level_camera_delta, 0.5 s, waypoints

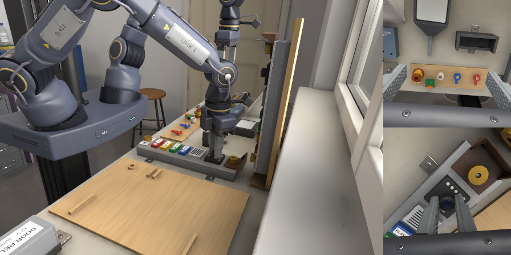R 75 339 611, 0 100 0, 42 0 -91, 21. L 126 145 876, 0 100 0, -43 0 -90, 110. Base. Camera 1149, 1 40 92, 100 -3 0

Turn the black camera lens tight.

R500501500500637501495 L500500500 B500500500
